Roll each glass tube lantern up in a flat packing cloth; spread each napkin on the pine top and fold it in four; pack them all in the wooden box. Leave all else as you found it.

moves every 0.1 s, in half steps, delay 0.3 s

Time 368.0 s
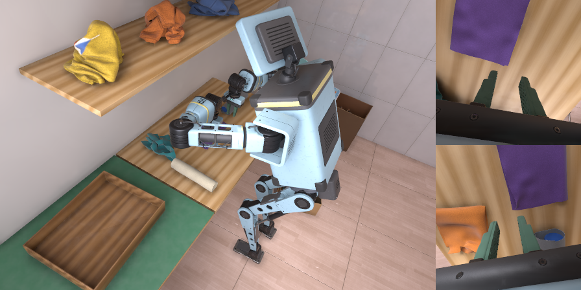C544 R543761587500600500416500554030e599728636 L514762539500600500592500461036e484698469

hold
hold
R500500504 L499502502501496498500
R501498510e506482513 L497504501501492498500
R504494521e513470522 L495506501500486500500
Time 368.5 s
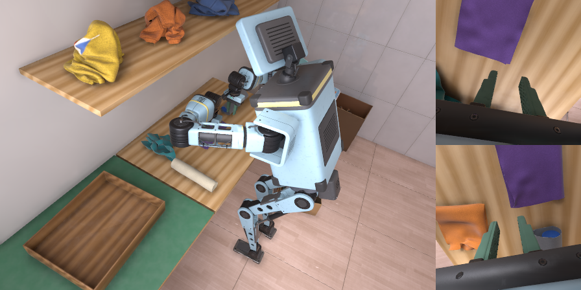C544 R543761588500600500416500554030e599727637 L513761539500600500593500462036e483697469

R506490529502498501500e519472523 L493506503500478500500
R506490536 L492508505501472498500
R507488539501500503500 L490510505501470498500
R506486544501500503500 L489512507500468500500
R509486543501498503500 L491510507500468500500
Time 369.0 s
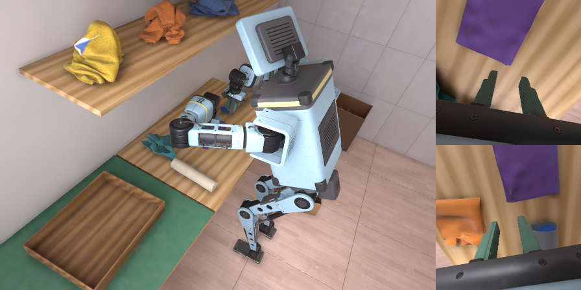C544 R544759593499600501415499553030e601722641 L512762540501600500597499475036e484698469

R509488543 L490510505501468498500
R508488542503500502500 L490510505501468498500
R506488544503500502500 L490512505501468498500
R506488544 L490512505503468499500
R508486542501500503500 L490510505502468501500
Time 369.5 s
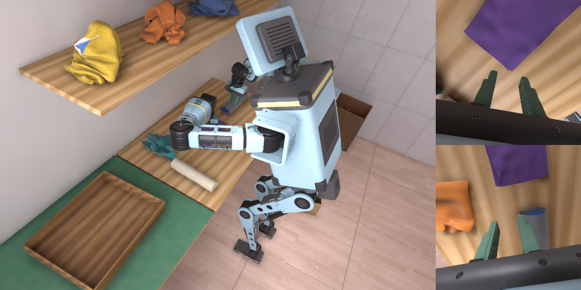C544 R546756604497600501415497553030e610718645 L509765542502600501600498505036e484701468

R509486543502500504500 L489510507500468500500
R509488543 L490510508501468498500
R506488544502498501500 L491510507501468498500
R506486544501498503500 L490510505501468498500e500502500
R509486543 L490512505501468498503
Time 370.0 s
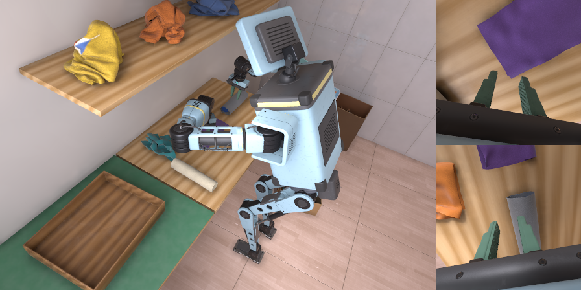C544 R549752616495600503415494552030e618714648 L506768544502600503594497534036e484704468

R509488543502500504500 L490516505500468500500
R508488545 L490518505500470500500
R511490548503500502500 L490524505501470498500
R511490548502500504500 L491528507501472498500
R512490549502500504500 L492530505500474500500
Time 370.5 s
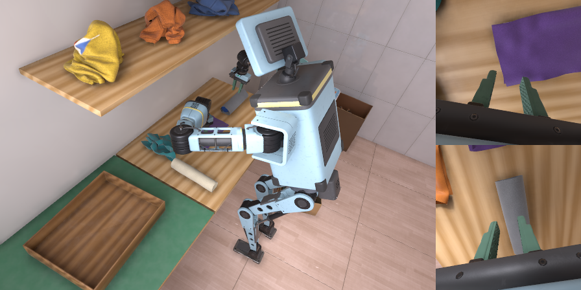C544 R551749628492600504415491551030e626711651 L504771545503600504579496561039e485706468

R513490548502500504500 L492530505500474500500
R512490542 L492528505498476499500
R510492538501500503500 L493526503499480497500
R506494529 L495518501500486500500
R504496516502500501500 L497510501500490500500
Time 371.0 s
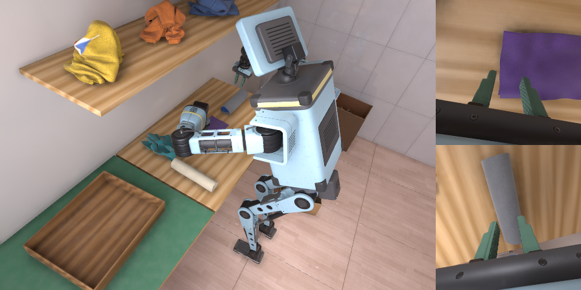C544 R554746641489599506415488551030e634707652 L501779547503600505561494579039e486711469

R502498508 L497504501
hold
L500500500
hold
hold
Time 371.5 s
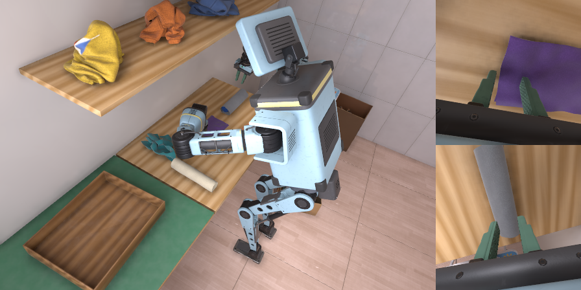C544 R556745646488599507415486551030e637705652 L500782547503600505553494585039e487714469

hold
L501506503
L502510508
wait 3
L500506500e499496502
L500510500
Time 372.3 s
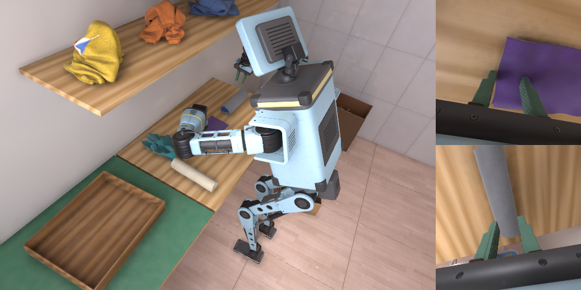C544 R556745646488599507415486551030e637705652 L501784548503600505553494585039e487715471

hold
L500502500500500500497
L500502500500500500496
hold
L502502501500500500503
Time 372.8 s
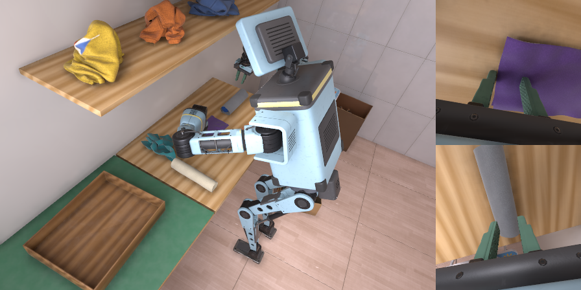C544 R556745646488599507415486551030e637705652 L501785548503600505553494585039e487714471

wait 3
L500504500
hold
hold
L502504501501500498495
L501504503501500498490
L504504505
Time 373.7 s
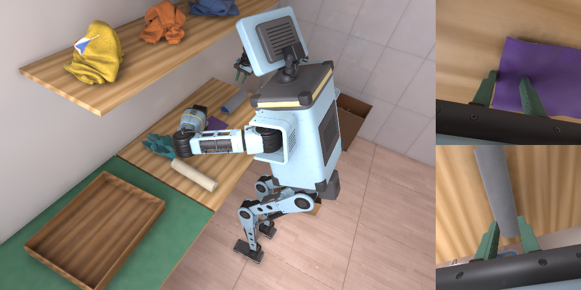C544 R556745646488599507415486551030e637705652 L501785548503600504553495585038e487714471

L505504508503500499496
L505504508
L505502508500500500494
L505502508
L502502504
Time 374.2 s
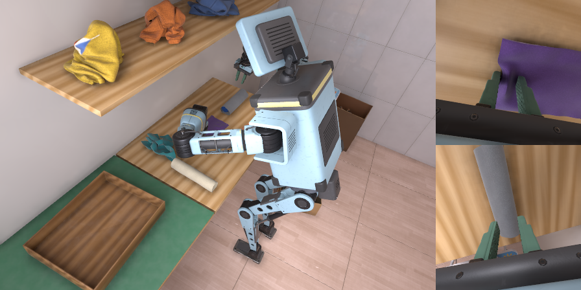C544 R556745646488599507415486551030e637705652 L501785549503600505552494585027e487715471

hold
L502502501
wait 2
L502502504500502500495
L504502505500502500490
L503502507
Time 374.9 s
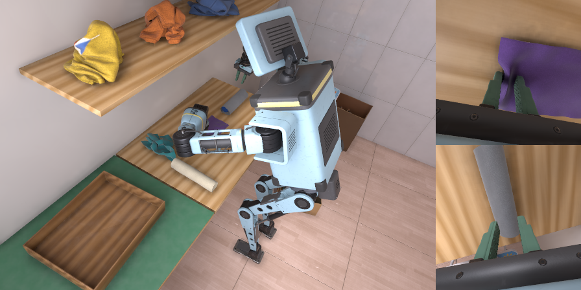C544 R556745646488599507415486551030e637705652 L502785550503600505552495585021e488715472

L501504505501500498494
L503502507501500498494
L503502507
hold
L502502501
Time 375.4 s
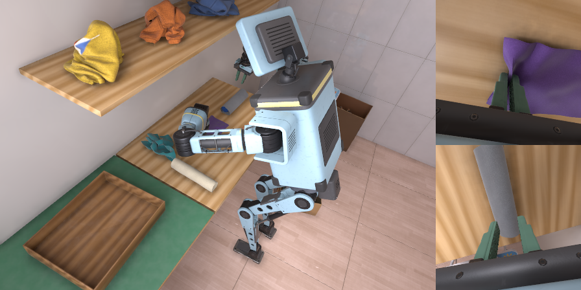C544 R556745646488599507415486551030e637705652 L502785551503600505553494584003e488715473

hold
hold
L502500501
L501498503
L503492507
L505484508
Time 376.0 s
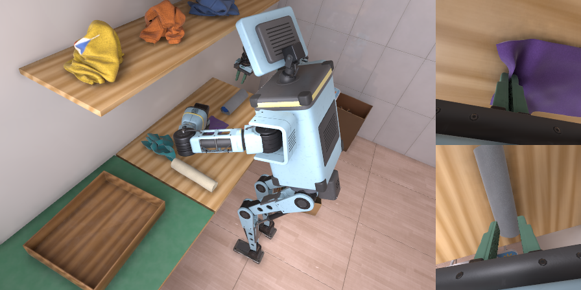C544 R556745646488599507415486551030e637705652 L503785552503600505553494585003e488715474

L509480512499500502500
L510480518
L513478522497500501500
L512478523
L515476525
